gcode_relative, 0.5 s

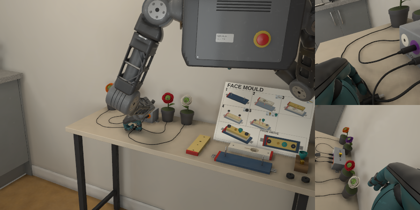R 392 -1 383, 0 0 -100, 81 59 0, 96, tips 15 -12 123, 21 106 124, 4 106 125, -13 107 122. L 460 414 -4, 33 -10 -94, -29 -96 0, 10, tips 17 -29 106, 17 -65 108, 6 -43 74, -10 -40 66. Camera -984 142 661, 94 10 -33, 11 -99 2

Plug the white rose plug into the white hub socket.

T2 G91 G1 X2.7 Y-1.0 Z-1.9 A0.0 B0.0 C0.0 S4.4
T2 M100 (thumb) 0.9 -3.5 0.3
T2 M100 (index) 1.3 5.3 -0.5
